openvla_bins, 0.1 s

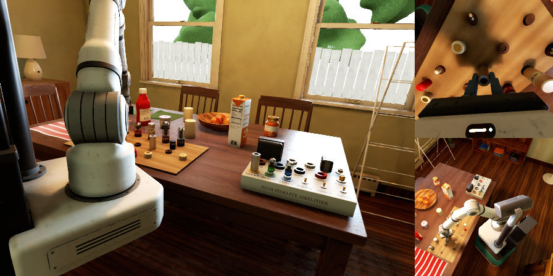R -370 -32 1073, -6 95 32, -36 -32 88, 26. Base. Camera 400, 6 -94 -32

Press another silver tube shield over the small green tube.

133 115 121 128 128 128 0 128 128 128
